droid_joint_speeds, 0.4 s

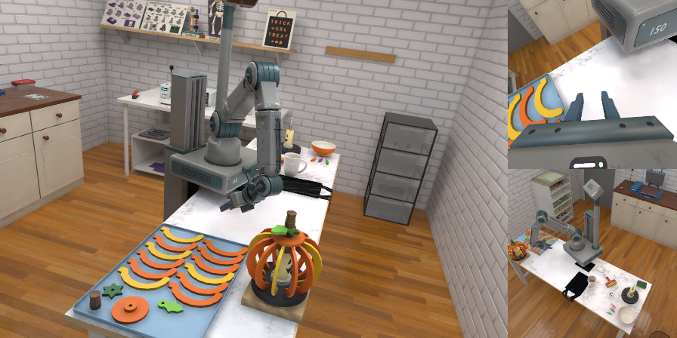R joints 35 44 -1 115 -22 65 -2, 260 -243 94, -73 10 -67, 24 96 -12, 33. Torso joints 566. Base. Camera 893 -1237 738, -44 81 -38, 85 52 11

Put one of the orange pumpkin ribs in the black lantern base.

[0.25, 0.19, -0.14, -0.43, -0.33, 0.09, -0.57, 0.70, 0.000, 0.000, 0.000, 0.000]
